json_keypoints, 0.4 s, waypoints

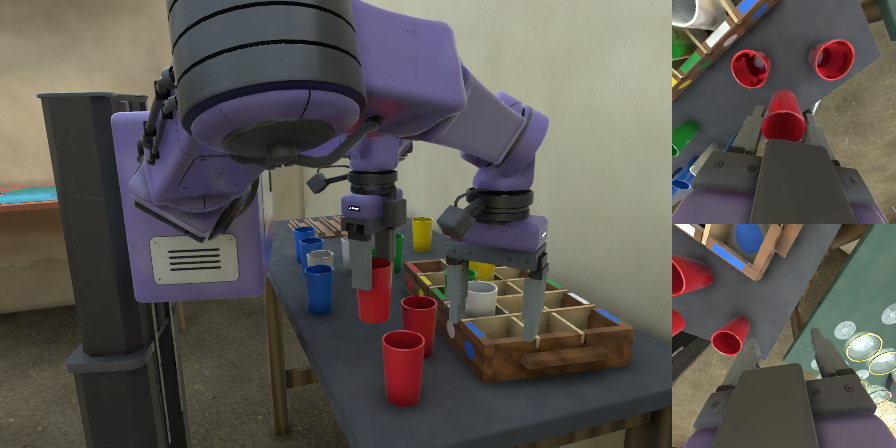R 400 -264 139, 0 0 -100, 76 -64 0, 74. L 285 -103 143, 0 -1 -100, -64 -77 0, 55. Base. Camera 183 -761 384, 7 97 -24, 100 -8 -3
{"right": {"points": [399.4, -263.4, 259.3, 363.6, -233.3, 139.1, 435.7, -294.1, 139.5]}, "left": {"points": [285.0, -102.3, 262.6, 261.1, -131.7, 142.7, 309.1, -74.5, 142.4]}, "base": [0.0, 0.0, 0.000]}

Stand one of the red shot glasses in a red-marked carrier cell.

{"right": {"points": [396.1, -242.8, 254.3, 360.4, -212.8, 134.1, 432.1, -273.9, 134.5]}, "left": {"points": [360.4, -38.5, 312.6, 337.9, -65.7, 192.7, 383.0, -12.0, 192.5]}, "base": [0.0, 0.0, -0.001]}
